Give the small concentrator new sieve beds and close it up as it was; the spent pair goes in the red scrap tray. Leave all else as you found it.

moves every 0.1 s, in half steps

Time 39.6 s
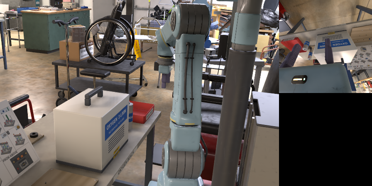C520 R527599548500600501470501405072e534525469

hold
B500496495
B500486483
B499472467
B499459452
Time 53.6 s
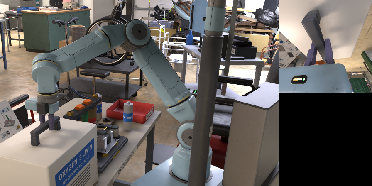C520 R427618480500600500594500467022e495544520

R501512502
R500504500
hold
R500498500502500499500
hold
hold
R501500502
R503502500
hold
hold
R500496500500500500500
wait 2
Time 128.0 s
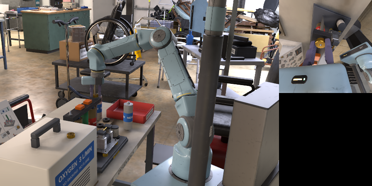C520 R453630600500600500598500518025e525555571

R499498498498500501509
hold
R499500498500502500500
R500500497500516500500
R505500494500548500500
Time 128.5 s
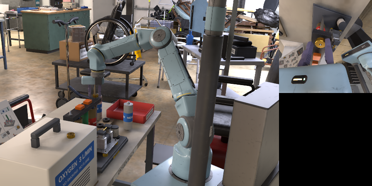C520 R453630600500600500600500509034e525555571

R506500491500576500500
R502500489500592500500e494486482
R498500487500600500500e490488480
R493500488502604499500e483488478
R490500487500604497500
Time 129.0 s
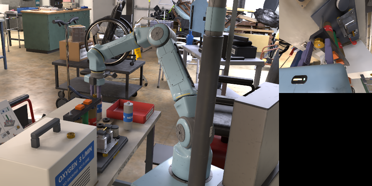C520 R453630597500600500569500428034e523551565

R487500490500604500500
R485500494500606500500
R485500496502606499500
R484500499502606499500
R486500501500608500500
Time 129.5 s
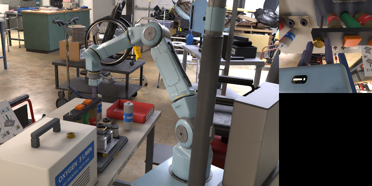C520 R449629596499600500476500403034e516549559

R486502505499610498500e476504488
R487500510499612498500e476506491
R488500511499612498500e473504488
R490500513502612499500e475504486
R494502515502612499500
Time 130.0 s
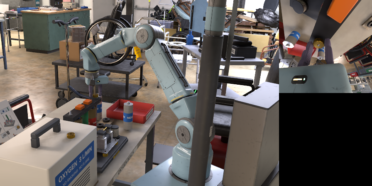C520 R446630598500600500404500473034e510550555

R498502517502612499500
R502500516500612500500
R504500515500612500500
R508498514499612498500
R510500513499612498500
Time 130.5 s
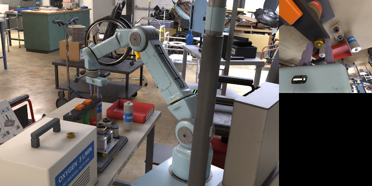C520 R447629602500600500429500570034e504551551

R513502510502612499500
R515500506502612499500
R516500501500612500500e492494483
R516500501500612500500e494494482
R515500496502602499500
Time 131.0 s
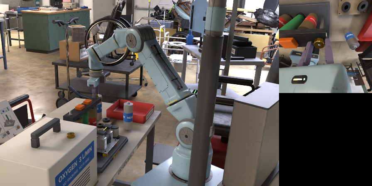C520 R451630604500600500526500597034e501550546

R507500490500588500500
R504500492500558500500
hold
R500500497500504500500
hold
R499500498500500500488
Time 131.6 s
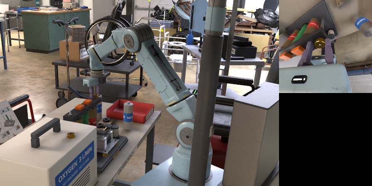C520 R452630602500600500557500582034e499549542

hold
hold
hold
R499500498500498500500
R497500500498474501495
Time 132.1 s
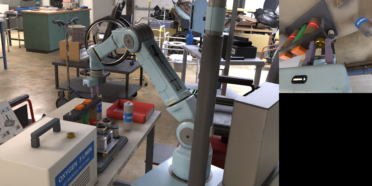C520 R452630602500600500557500582026e499549542

R493500500498442501500
R490500500500416500500
R489500498500398500500
R488500497498388501500
R489500496497386500500
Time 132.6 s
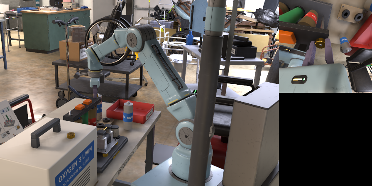C520 R449630603500600501482499598025e502550547

R491500494499386498500e519504526
R491498492498386501500
R493498490498388501500
R494498489500388500500
R497498490500386500500
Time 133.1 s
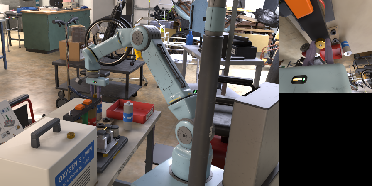C520 R447630600500600500405500532025e506550552

R499498488498386501500
R502498489498388501500
R503498490498388501500
R506498491500388503500e527498522
R507498492500390503500e528500521
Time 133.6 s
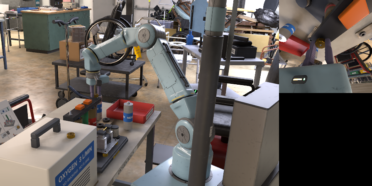C520 R448630597500600500426500433025e512550557

R508498494500392503500e524502519
R508498497500392503500e524502519
R509498498498392501500e523502520
R508498501498392501500e523504520
R510498503500392503500
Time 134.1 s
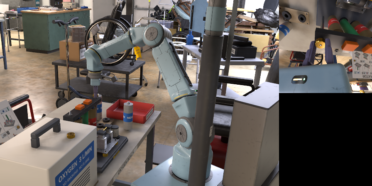C520 R451630597500600500518500402025e519550562

R508498504500394503500
R506498505498394501500
R505498506498398501500
R503498508498398501500
R502498509498398501500e518518527
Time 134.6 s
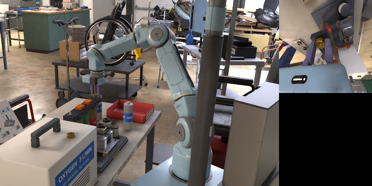C520 R453630599501600500592500460025e523553567

R502498509498406501500
R500498507498420501500
R498498504498448501500
hold
hold
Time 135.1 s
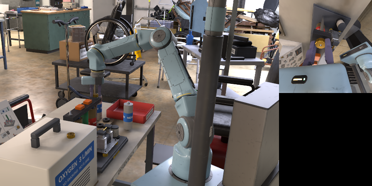C520 R453630601501600500598499518025e525556571

hold
R499498498498500501510
R500498500498500501509
hold
hold
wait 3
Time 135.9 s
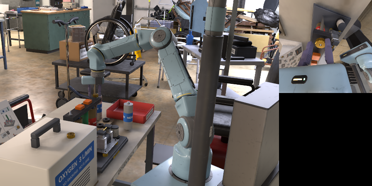C520 R453629601500600500598500518034e526556571

R499500498
R502500496500516500500
R505500494500546500500
R506500491500574500500
R502500489502592499500
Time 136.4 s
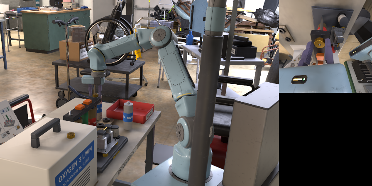C520 R454629599500600500599500486034e525554569

R496500485502600499500e489486478
R492500486500604500500
R492500489500604500500
R488500491502604499500
R487500492499606498500
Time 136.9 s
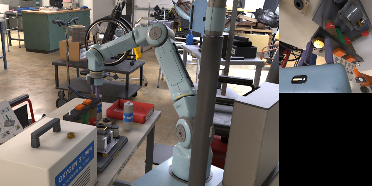C520 R452629596500600500545500411034e521550563

R485500496499606498500
R484500499502606499500
R484500502502608499500e476500485
R485500506500610500500
R487502510500612500500
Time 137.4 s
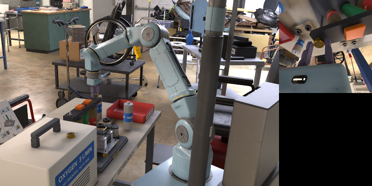C520 R448629596499600500447500415034e514550558

R488502511500610497500
R491500512500612497500
R494500515500612500500
R498500517500612500500
R502500516500612500500e484504492
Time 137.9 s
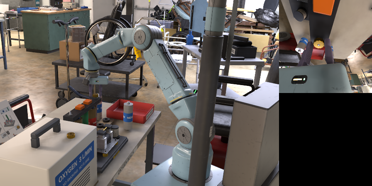C520 R446629600500600500400500504034e507550553

R504502515500612497500e486502491
R508500514500612497500
R510500513500612500500
R514500509500612500500
R515498506502612499500
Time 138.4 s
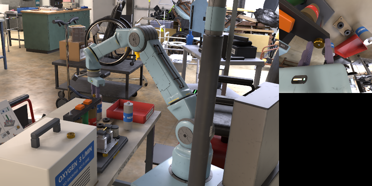C520 R448629603500600500454500589034e503550549

R514500502502614499500
R514500499500612500500
R515500496500602500500e493496480
R508500491500588500500e493496480
R504500492500556500500e494496485
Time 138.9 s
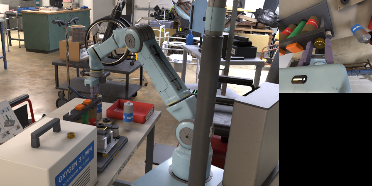C520 R452629603500600500549500587034e499549543

R502500496500522500500
hold
hold
R499500498500500500488
hold
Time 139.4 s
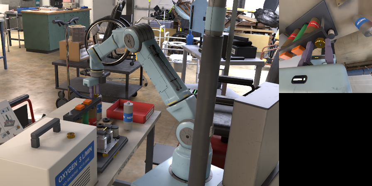C520 R452629602500600500557500582033e499549542

hold
hold
R499500498500498500500
R497500500500476500496
R494500502500442500500
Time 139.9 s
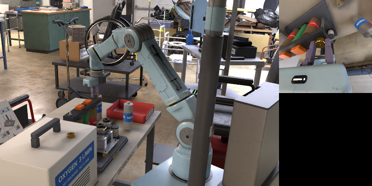C520 R452629602500600500552500586025e499549543

R491500502500414500500
R488500501498398501500
R488500497498390501500
R488500497498388501500
R488500494498388501500
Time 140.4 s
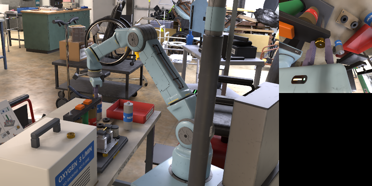C520 R449629602500600500461500592025e503550548

R490500493498388501500e520502523
R492500489498386501500e522502523
R494500489498388501500e520500520
R496500488498388501500e519500518
R499500488498386501500
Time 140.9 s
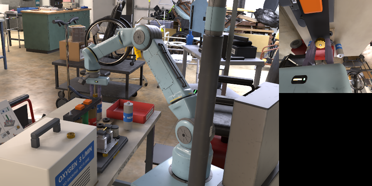C520 R447629600500600500401500511025e508550553

R500500487498388501500
R504498489498388501500
R506498491498390501500
R507498492500390503500
R508498494500392503500
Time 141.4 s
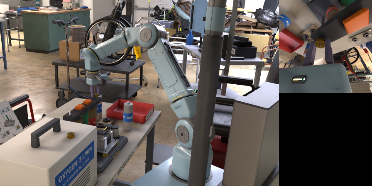C520 R448629597500600500441500419025e513550557

R509498496498392501500e527502522
R509498498498394501500e528504524
R510498500500394503500e527506522
R510498503500392503500
R509498506498394501500
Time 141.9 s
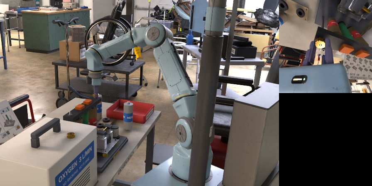C520 R451629597500600500537500407025e520551563

R508498507498396501500
R506498508498396501500
R504498509498398501500
R503498510498400501500
R500498510498406501500
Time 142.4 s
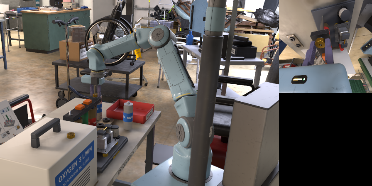C520 R453629599501600500598499478025e524554568

R499496508498418501500e514514522
R499498506498450501500
R500498503500482500500
R500498500
hold
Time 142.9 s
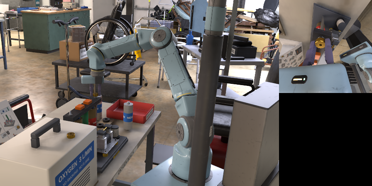C520 R453629600500600500598500518025e526556571

hold
R502486499
R501472494
R501468472
R501474447
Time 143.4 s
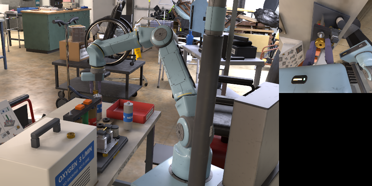C520 R453624598500600500598500518025e526553569

R500476423
R499478408
R499486398
R501492397
R501496397
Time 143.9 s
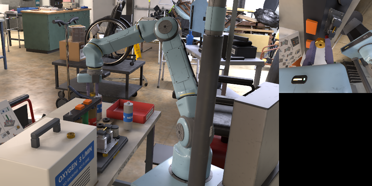C520 R453620573500600500598500518025e528543557

R501496397
R499498396e500480463
R499498398
R499498398
R499498396
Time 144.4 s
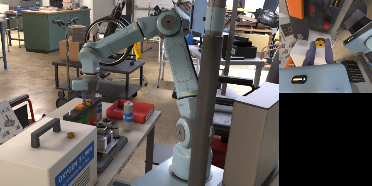C520 R452619545500600500598500518025e528537546

R501498397
R500500400
R499502398
R500506400
R500512400
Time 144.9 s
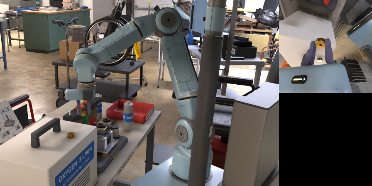C520 R452620517500600500598500518025e523534535

R501518407
R499520428500500500500
R500520453
R500518477
R500514493
